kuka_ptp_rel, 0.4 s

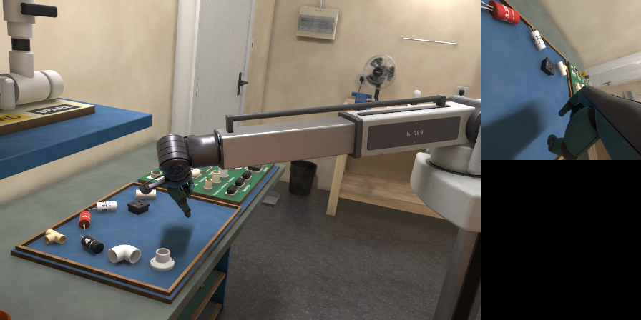R joints -18 82 299 -41 -97 71, 771 104 877, -38 -21 -90, 47 -88 0, 20, tips 15 20 122, 15 75 123, 6 36 87, -9 31 78, -18 33 70. Torso joints 678. Base. Camera 622 1097 1337, 1 -95 -30, -99 -5 11

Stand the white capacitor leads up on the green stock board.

PTP_REL {A1 -0.36, A2 -0.19, A3 3.7, A4 0.46, A5 -0.10, A6 0.90}
GRIP(20.0)
